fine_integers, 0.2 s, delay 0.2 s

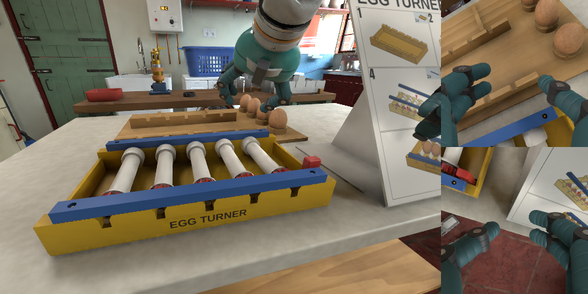R 428 -99 123, 32 23 -92, 83 -54 16, 32, tips 0 -25 145, 12 24 147, -12 24 146. L 546 120 102, 65 35 -67, 18 -93 -31, 51, tips 0 35 146, 12 -34 146, -12 -34 147. Base. Head 22 25. Camera 187 35 170, 84 34 -42, 38 -93 0
42802,-9893,12257,-26477,-14906,-6244,3193,0,-2506,14519,1151,2366,14675,-1152,2430,14650,54558,12036,10194,-25849,-728,-10252,5144,0,3491,14555,1151,-3360,14650,-1152,-3365,14664,0,0,0,3845,4348

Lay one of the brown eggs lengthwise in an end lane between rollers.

42826,-9875,12244,-26477,-14905,-6244,3202,0,-2502,14513,1152,2332,14613,-1151,2419,14655,59111,7511,8389,-25449,3898,-13056,5191,0,3518,14560,1152,-3381,14707,-1151,-3420,14623,10,-12,-4,3845,4348
